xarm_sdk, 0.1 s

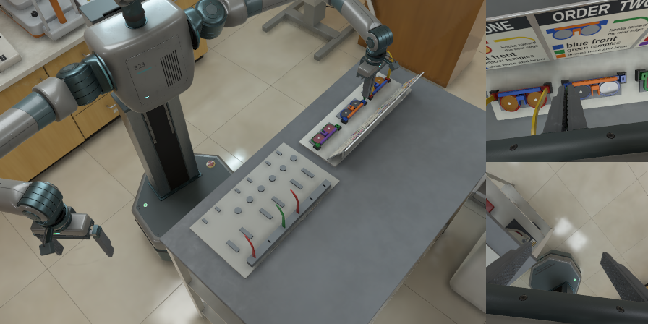R 503 -467 267, 0 0 -100, -64 -77 0, 128. L 461 656 76, 0 0 -100, 17 -99 0, 4. Base. Camera 1180 -359 1316, -50 30 -81, 59 80 -7
right.set_servo_cartesian([502.5, -467.1, 266.6, -179.8, 0.2, -40.0])
right.set_gripper_position(850)
left.set_servo_cartesian([460.6, 655.8, 76.4, -179.9, 0.0, 9.6])
left.set_gripper_position(26)
base.move(0.0, 0.0, 0.0)

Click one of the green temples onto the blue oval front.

right.set_servo_cartesian([502.6, -467.2, 266.5, -179.8, 0.2, -40.0])
left.set_servo_cartesian([459.6, 658.9, 74.4, -179.7, 0.0, 9.5])
left.set_gripper_position(0)
base.move(-0.1, -0.1, 0.0)
